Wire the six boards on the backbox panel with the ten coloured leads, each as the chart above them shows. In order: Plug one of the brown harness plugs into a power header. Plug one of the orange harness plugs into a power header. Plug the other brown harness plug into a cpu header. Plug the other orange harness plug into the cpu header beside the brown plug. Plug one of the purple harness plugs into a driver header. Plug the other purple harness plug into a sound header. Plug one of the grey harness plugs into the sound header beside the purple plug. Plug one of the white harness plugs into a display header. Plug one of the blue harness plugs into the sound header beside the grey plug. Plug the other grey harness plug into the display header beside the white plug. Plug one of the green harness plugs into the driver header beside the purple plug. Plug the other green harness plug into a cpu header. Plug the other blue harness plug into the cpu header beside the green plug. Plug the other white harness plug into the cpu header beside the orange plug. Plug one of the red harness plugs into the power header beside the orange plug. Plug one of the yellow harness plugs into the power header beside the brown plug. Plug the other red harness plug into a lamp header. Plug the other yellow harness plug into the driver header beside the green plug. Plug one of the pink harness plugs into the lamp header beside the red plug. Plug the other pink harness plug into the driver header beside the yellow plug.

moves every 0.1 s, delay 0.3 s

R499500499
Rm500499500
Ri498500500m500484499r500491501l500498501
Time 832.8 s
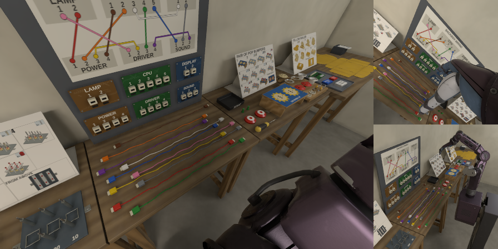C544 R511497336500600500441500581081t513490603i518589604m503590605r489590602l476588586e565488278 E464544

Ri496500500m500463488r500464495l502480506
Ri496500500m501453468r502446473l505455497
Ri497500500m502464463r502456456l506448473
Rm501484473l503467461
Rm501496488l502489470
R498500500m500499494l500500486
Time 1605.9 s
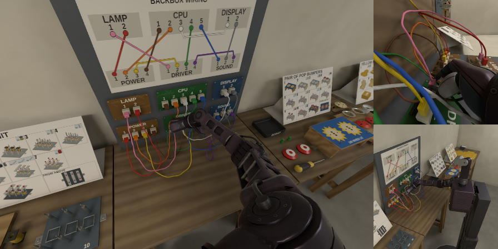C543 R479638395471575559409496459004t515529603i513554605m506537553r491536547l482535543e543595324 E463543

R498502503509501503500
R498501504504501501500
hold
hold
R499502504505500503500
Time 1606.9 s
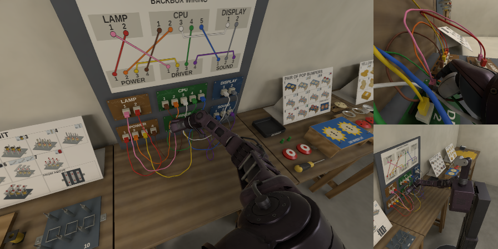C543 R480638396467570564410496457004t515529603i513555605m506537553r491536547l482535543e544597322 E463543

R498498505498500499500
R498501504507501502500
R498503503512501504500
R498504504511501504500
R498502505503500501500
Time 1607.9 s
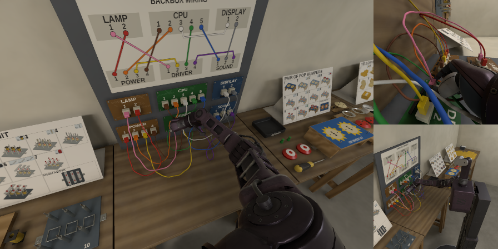C543 R480638396468573561410497456004t516529603i513555605m506537553r491536547l482535543e542596324 E463543

R499499502t502533482
R500499498500500500500t501525488i506469485m500500502r500500501l500500501
R500499498t498506498i502488496m500500505r501497503l501499503
Rt497492501i500504500m500498506r501497506l501498506
R500495498t498490501i500506500m499500507r500499506l500499503
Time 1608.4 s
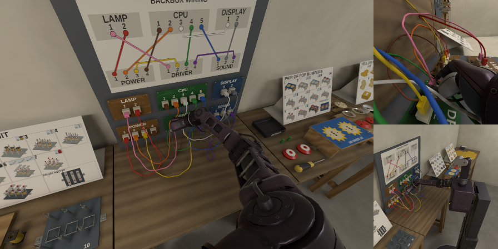C543 R480638395468573560410497456005t515529603i513554605m506537553r491536547l482535543e544596323 E463543

R501491496t497490501i499507500
R502486492t499494501r500501503l500500501e515493499
R503482489t500499500i500501500
R503482489i500499500m500500501r500500501
R502485491l500500501
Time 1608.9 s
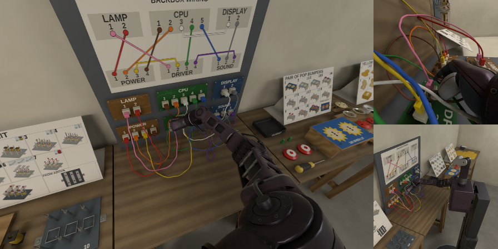C543 R481635393468573560410497456019t512517605i513561605m505537562r492534554l482534547e547594322 E463543

R501491495l500500501
R500497497l500500502
hold
R500499499l500499502
hold
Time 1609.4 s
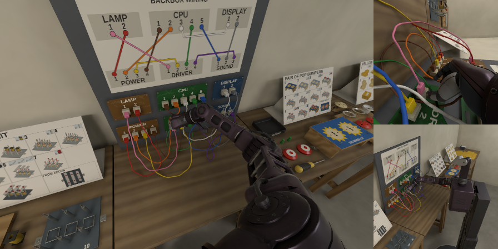C543 R482629390468573560410497456018t513518604i513560605m505537562r492534555l482533549e553592321 E463543

hold
R503499493t500494500i500506500
R508499485t500489500i500511500
R514499474l500500499
R520498465
R524499460
R526499459
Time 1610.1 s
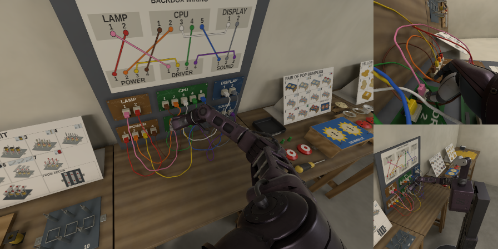C543 R484629386468573560410497456028t513512604i513568605m505537562r492534555l482532551e560591318 E463543

R530499462e541467481
R533498467e536460484
R530498474e528460487
R526499480e520475486
R524499484e518496477
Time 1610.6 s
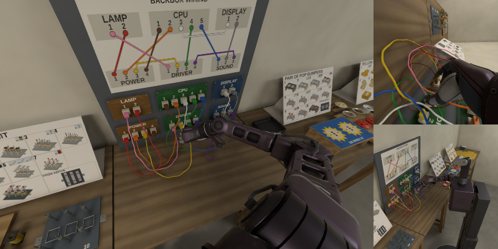C543 R499629366468573561410497456034t513507604i513571605m505537563r492534555l482532550e582576308 E463543

R529499482e519516463
R535498479500500500500e519520455
R531498482
R521499488
R510500495e503509485
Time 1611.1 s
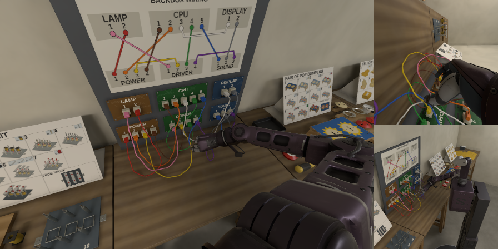C543 R516627354468573560410497456034t513507604i513571605m505537563r492534555l482532550e592575293 E463543

Re500506494
R498500500
hold
hold
hold
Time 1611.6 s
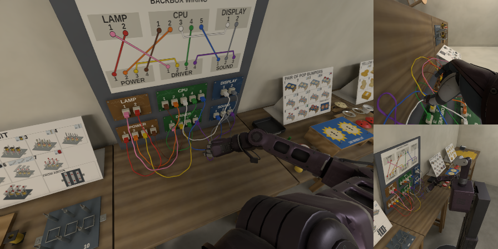C543 R522627351468573560410497456034t513507604i513571605m505537563r492534555l482532550e594578286 E463543

hold
R498500500
hold
hold
R499500500
hold
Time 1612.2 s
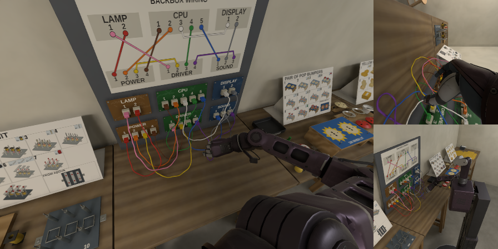C543 R522627351468573560410497456034t513507604i513571605m505537563r492534555l482532550e594578286 E463543

hold
hold
hold
hold
hold
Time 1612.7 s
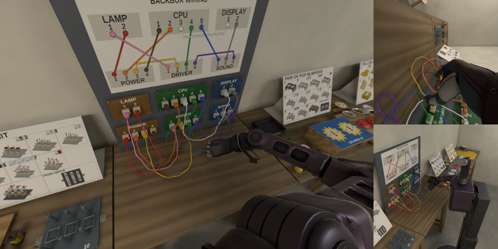C543 R522627351468573560410497456034t513507604i513571605m505537563r492534555l482532550e594578286 E463543

hold
hold
hold
hold
hold
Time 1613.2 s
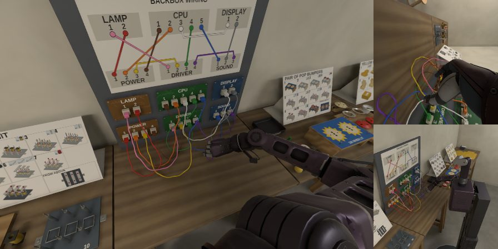C543 R522627351468573560410497456034t513507604i513571605m505537563r492534555l482532550e594578286 E463543

done
